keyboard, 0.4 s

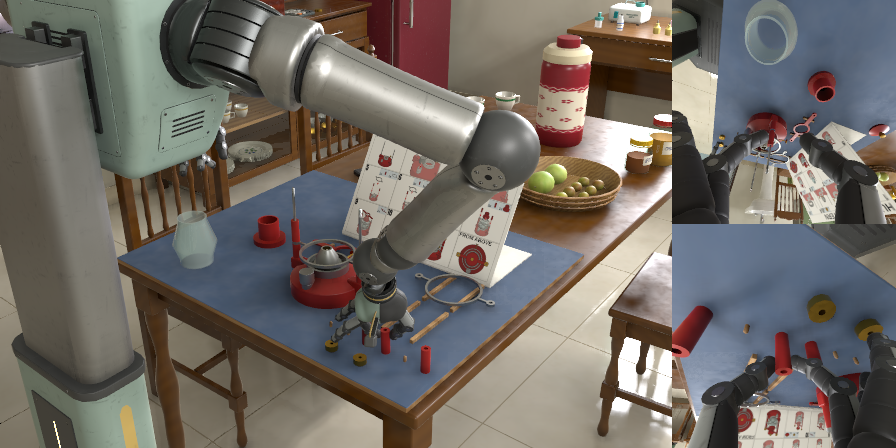R 70 804 1166, 9 90 43, -98 0 20, 11, tips 0 -16 144, 23 91 138, 0 13 146, -23 90 139. L -283 596 1558, 35 93 -13, 35 0 94, 33, tips 0 27 145, 23 -101 131, 0 -25 146, -23 -99 132. Base. Camera 863, -1 44 90, 100 3 0

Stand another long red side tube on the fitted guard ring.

R> a5 r29 w5 q2 x11 index 0 -9 5 ring 0 -4 2 L> x1
